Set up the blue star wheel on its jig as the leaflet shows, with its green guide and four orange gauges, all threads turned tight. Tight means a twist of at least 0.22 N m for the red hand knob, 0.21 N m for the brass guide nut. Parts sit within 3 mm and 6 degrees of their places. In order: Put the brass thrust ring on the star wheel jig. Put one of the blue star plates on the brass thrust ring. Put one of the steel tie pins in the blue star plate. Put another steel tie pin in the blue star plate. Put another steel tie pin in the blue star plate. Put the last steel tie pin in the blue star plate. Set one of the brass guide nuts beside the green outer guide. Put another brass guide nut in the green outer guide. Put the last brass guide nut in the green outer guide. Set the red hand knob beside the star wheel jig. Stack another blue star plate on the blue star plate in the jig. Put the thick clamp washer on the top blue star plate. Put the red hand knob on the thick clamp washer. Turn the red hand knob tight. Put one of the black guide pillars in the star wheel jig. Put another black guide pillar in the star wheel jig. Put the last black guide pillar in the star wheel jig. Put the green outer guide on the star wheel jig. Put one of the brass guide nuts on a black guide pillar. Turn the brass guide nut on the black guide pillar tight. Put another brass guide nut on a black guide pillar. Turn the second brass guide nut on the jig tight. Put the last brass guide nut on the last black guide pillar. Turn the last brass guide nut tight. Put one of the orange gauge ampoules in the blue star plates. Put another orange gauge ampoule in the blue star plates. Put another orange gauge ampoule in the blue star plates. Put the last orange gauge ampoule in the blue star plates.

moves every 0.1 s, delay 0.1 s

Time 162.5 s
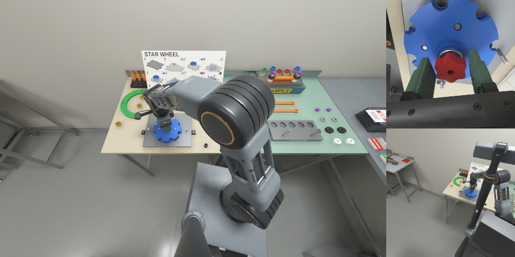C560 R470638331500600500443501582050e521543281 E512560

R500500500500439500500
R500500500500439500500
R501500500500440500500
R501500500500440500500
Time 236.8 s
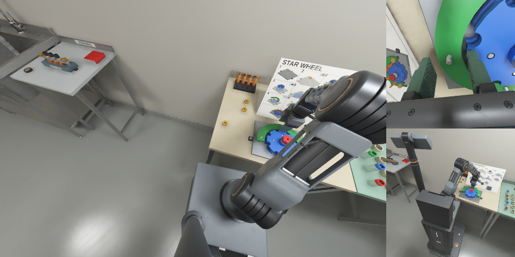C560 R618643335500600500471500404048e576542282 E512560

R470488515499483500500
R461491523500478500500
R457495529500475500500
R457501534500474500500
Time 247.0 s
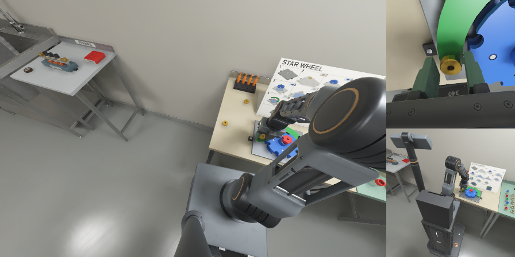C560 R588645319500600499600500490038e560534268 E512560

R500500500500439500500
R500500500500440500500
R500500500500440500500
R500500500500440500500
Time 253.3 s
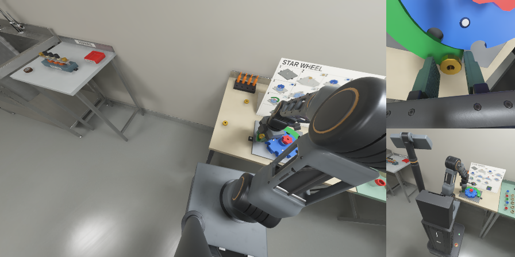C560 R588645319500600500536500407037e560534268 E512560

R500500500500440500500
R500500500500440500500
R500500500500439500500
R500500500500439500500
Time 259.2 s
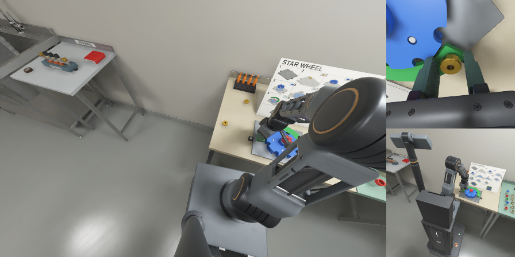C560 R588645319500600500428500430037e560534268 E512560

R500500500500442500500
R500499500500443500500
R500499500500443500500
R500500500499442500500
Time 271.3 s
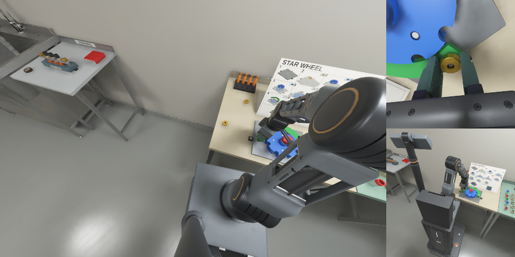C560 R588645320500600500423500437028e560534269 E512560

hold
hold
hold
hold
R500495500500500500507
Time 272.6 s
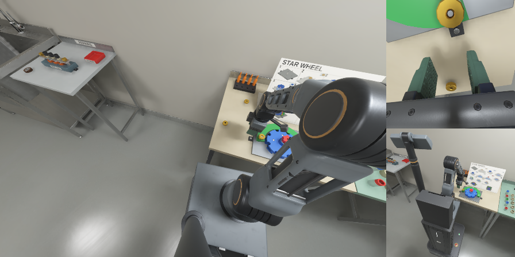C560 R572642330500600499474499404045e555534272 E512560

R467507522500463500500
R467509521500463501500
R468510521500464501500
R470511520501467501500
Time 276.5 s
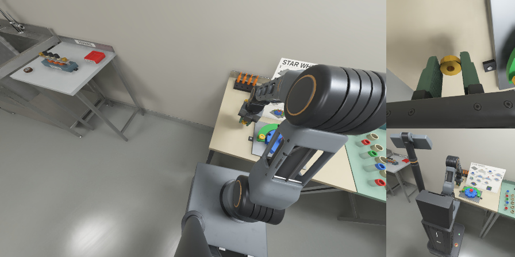C560 R574646342499600500589500455029e559538282 E512560

R557490491500473499500
R557491491499473499500
R557491492499472499500
R552494493499474500500
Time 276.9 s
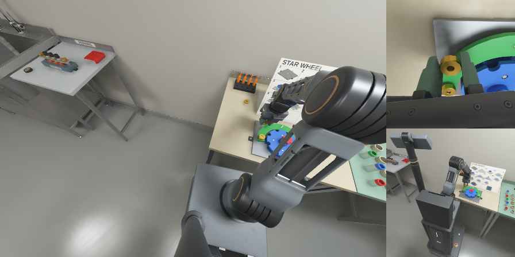C560 R601641338500600499600500498029e569539281 E512560

R547497493500478500500
R533501495500485499500
R520503497500490499500
R508503499
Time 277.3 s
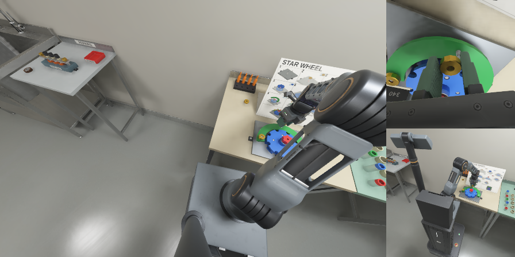C560 R617640336500600500597500525029e574541281 E512560

hold
hold
hold
hold
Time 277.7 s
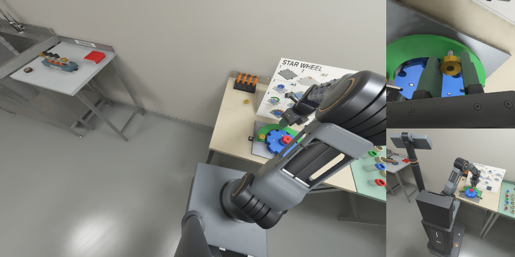C560 R619641335500600499596500529029e576542282 E512560

R500503501
R500507501
R500510501
R500509500
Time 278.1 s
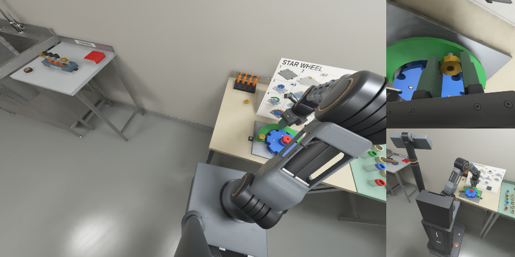C560 R619644336500600499596500529029e577543283 E512560

R500505500
R500502500
hold
hold
R500501500500524500500
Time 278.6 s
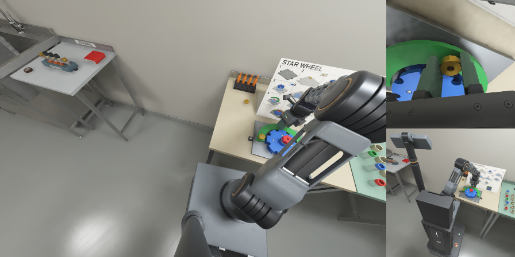C560 R619645336500600499596500529029e577543284 E512560

R501501500500548500500
R501501500500558501500
R501501500500559500500
R500501500500560500500
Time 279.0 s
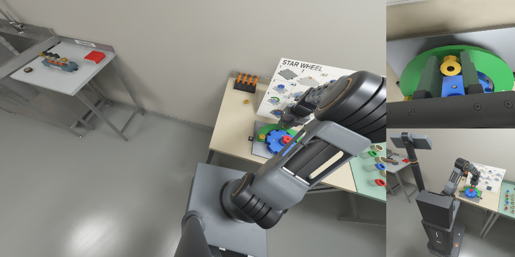C560 R619645336499600499594500465029e577543284 E512560

R500501500500560500500
R500501500500560500500
R500500500500559500500
R500500499500559500500
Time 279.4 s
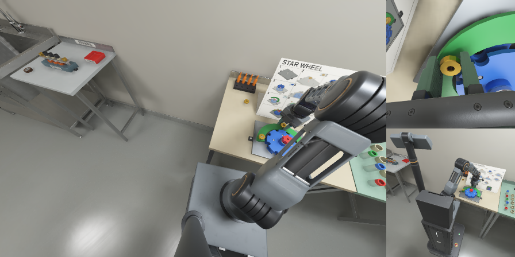C560 R619645335499600499523500403029e577544284 E512560

R500500499500560500500
R500500499500560500500
R500500499500559500500
R500500500500559500500
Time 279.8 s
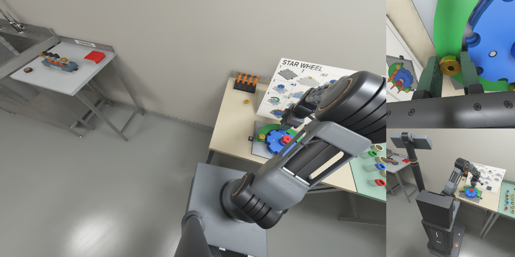C560 R619645335499600500450500414029e577543283 E512560

R500500500500560500500
R500500500500559500500
R500500500500559500500
R499500500500559500500
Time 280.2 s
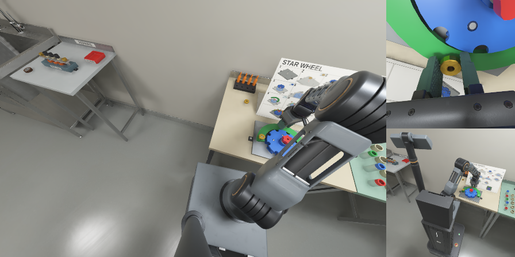C560 R619645335499600500401499483029e577543283 E512560

R500500500500555500510
R500500500500535500508
R500500500500514500500
hold
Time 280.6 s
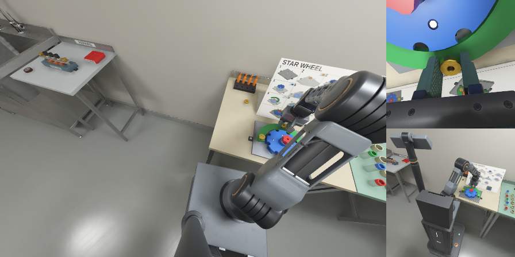C560 R619645335500600500411500546034e577543283 E512560

hold
hold
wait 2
R500500500500475500500
R500500500500451500500
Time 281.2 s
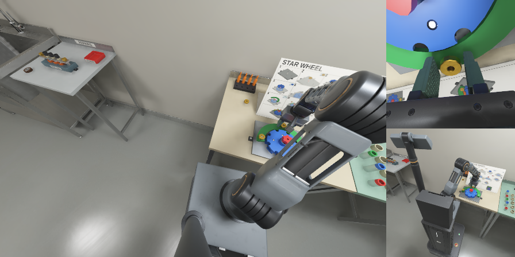C560 R619645335500600500409500542037e577543283 E512560

R500500500500441500500
R500500500500440499500
R500500500500439499500
R500500500500439500500
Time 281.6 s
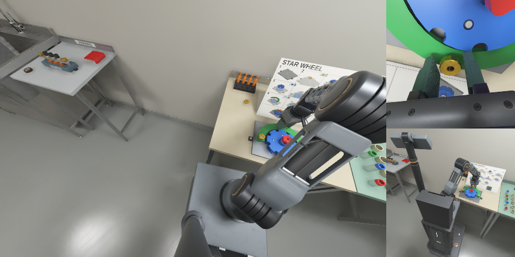C560 R619645335500600500409500459037e577543283 E512560

R500500500500440500500
R500500500500439500500
R500499500499439500500
R500499500499440500500
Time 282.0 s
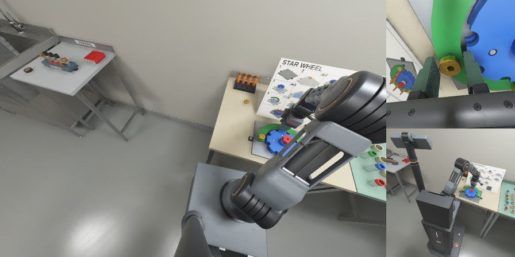C560 R619645335500600500475500403037e577543283 E512560

R500500500500440500500
R500500500500439500500
R500500500500439500500
R500500500500439500500
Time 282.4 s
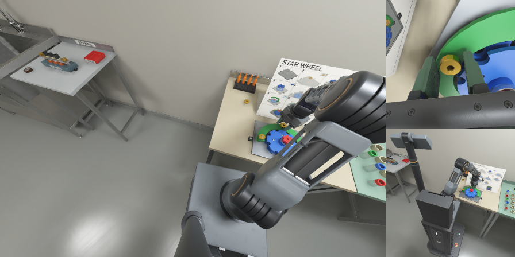C560 R619645335500600500549500413037e577543283 E512560

R500500500500440500500
R500500500500439500500
R500500500500439500500
R500500500500439500500
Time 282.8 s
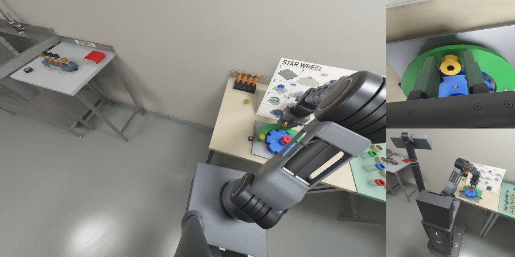C560 R619645335500600500598500483037e577543283 E512560

R500500500500440500500
R500500500500439500500
R500500500500439499500
R500500500500440499500
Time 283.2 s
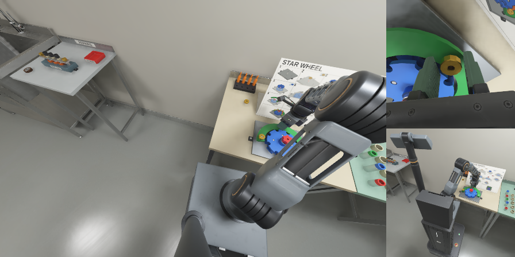C560 R619645335499600500567501574037e577543283 E512560

R500500500500440500500
R500500500500439500500
R500500500500440500500
R500500500500443500463
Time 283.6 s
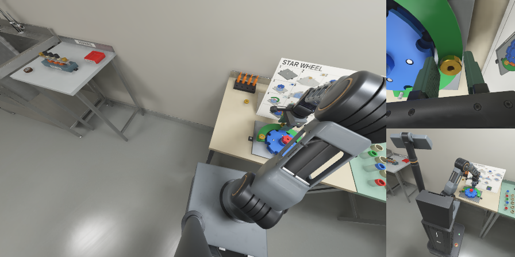C560 R619645335500600500497500600037e577543283 E512560

R500500500500464500500
R500500500500487500500
R500499500500498500500
hold
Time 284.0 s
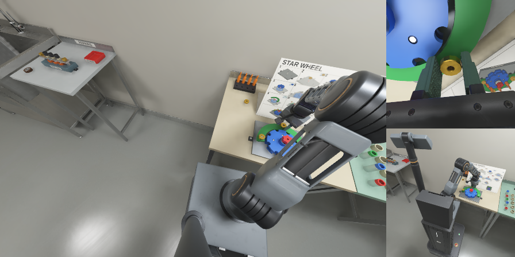C560 R619645335500600500446500584029e577543283 E512560

hold
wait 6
R500499500500523500500
R500499500500546500500
R500499500500555500500
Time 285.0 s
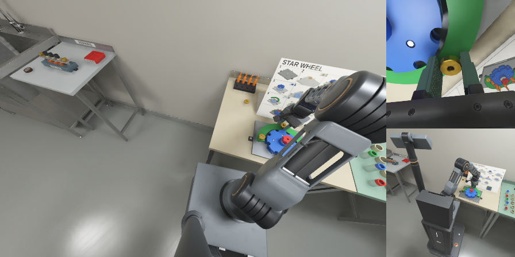C560 R619645335500600500475500597029e577543283 E512560

R500499500500556500500
R500499500500556500500
R500499500500556500500
R500499500500557500500
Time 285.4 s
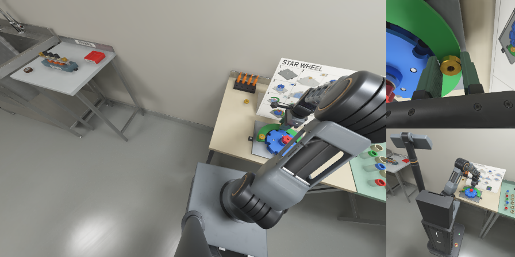C560 R619645335500600500554500584029e577543283 E512560

R500499500500556500500
R500499500500556500500
R500499500500556500500
R500499500500556500500
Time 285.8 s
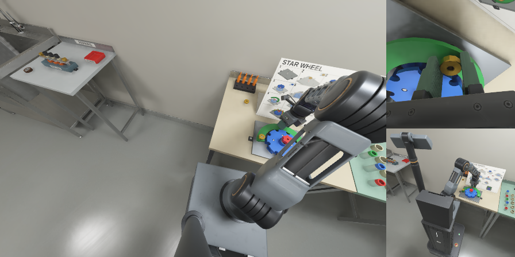C560 R619645335500600500596500528029e577543283 E512560

R500499500500556500500
R500499500500556500500
R500499500500557500500
R500499500500557500500
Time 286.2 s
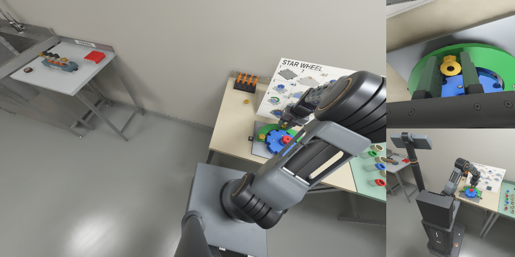C560 R619645335500600499586500449029e577543284 E512560

R500499500500557500500
R500499500500557500500
R500499500500556500500
R500499500500556500500
